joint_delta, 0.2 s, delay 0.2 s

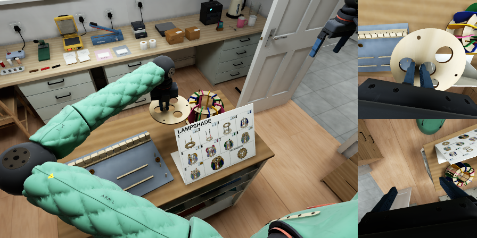R joints 144 63 -122 112 -63 98 -136, 630 -392 536, 0 0 -100, 0 100 0, 110. L joints 105 54 -100 112 98 -88 -128, 718 256 309, 0 0 -100, -9 -100 0, 14. Torso joints 749. Base. Camera 107 410 970, 61 -22 -76, -31 -95 3

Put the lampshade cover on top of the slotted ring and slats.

R500502500502499499501500 L481384510422500512465492 T502 B500500500
